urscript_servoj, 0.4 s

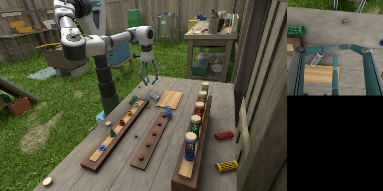R joints 60 39 -81 118 64 -92 8, 476 -100 862, 0 0 -100, 36 93 0, 29, tips 0 -21 199, 18 10 200, -18 10 200. Torso joints 428. Base. Camera 925 -880 1303, -46 73 -51, 87 49 -9
servoj([1.0514, 0.6799, -1.4192, 2.0582, 1.1227, -1.6002, 0.1366])
rq_move(213)
set_thumb([0.000, -0.021, 0.199])
set_index([0.018, 0.010, 0.200])
set_middle([-0.018, 0.010, 0.200])
set_torso([0.428])
set_base([0.000, 0.000, 0.0000])

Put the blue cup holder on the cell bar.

servoj([1.0687, 0.3581, -1.4900, 1.9416, 1.0833, -1.6445, 0.1482])
set_base([0.000, 0.000, 0.0001])
